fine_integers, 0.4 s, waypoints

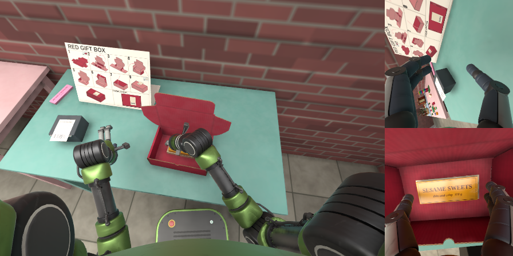R 427 24 64, 28 -7 -96, -25 -97 0, 126, tips 0 -79 143, 12 76 145, -12 76 145. L 456 328 123, 82 23 -53, -51 -13 -85, 68, tips 0 43 146, 12 -42 147, -12 -41 147. Base. Camera 99 -2 796, 50 -2 -86, -4 -100 0
42651,2417,6365,30460,-3822,4525,12610,0,-7851,14280,1152,7590,14494,-1152,7638,14463,45588,32818,12305,-17601,13602,-7400,6770,0,4340,14555,1152,-4151,14654,-1151,-4129,14678,0,0,0

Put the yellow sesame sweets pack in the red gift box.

40208,-513,10290,31018,-3887,1373,11118,0,-6650,14673,1151,6770,14750,-1152,6600,14699,45599,32825,12296,-17592,13608,-7384,6776,0,4315,14554,1151,-4174,14655,-1152,-4095,14681,20,4,0
